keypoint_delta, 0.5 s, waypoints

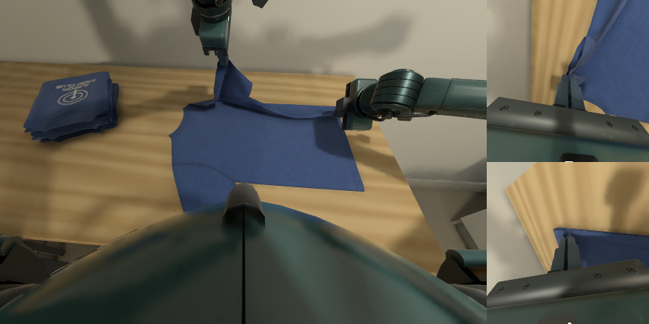R 274 348 421, 5 75 66, -5 66 -75, 2. L -48 220 470, 4 90 43, -7 43 -90, 2. Base. Head 0 54. Camera 380, 0 81 58, 100 0 0

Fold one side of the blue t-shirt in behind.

R500501500500502496501496503 L499490518499495508499499500 B500500500 E499499
